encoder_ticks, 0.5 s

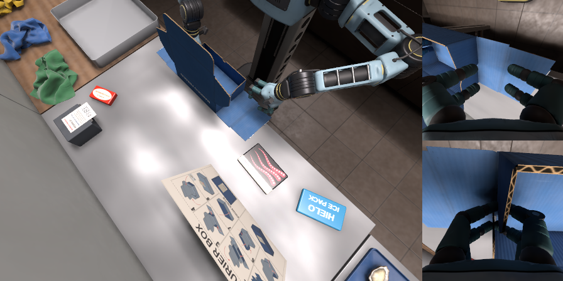R joints 119 27 -131 112 -85 54 165, 456 -99 850, 19 1 -98, -5 100 0, 0, tips 19 4 124, 19 17 128, -19 8 122, -19 -6 120. L joints 85 87 -92 121 -72 62 125, 408 256 890, 13 -48 -87, -8 87 -49, 42, tips 19 29 113, 19 -29 113, -19 -29 113, -19 28 112. Torso joints 628. Base. Camera 790 436 1577, -19 -24 -95, -74 67 -2
3403,2352,560,3323,1077,2657,3924,0,19,4,124,19,17,128,-19,8,122,-19,-6,120,3015,3041,1007,3430,1225,2758,3465,42,19,29,113,19,-29,113,-19,-29,113,-19,28,112,628,0,0,2048

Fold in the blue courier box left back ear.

3362,2332,585,3224,1212,2722,3794,0,19,19,112,19,-1,122,-20,-1,117,-19,3,115,2971,3174,825,3168,1626,2784,2909,42,19,29,113,19,-29,113,-19,-29,113,-19,29,113,628,0,0,2048
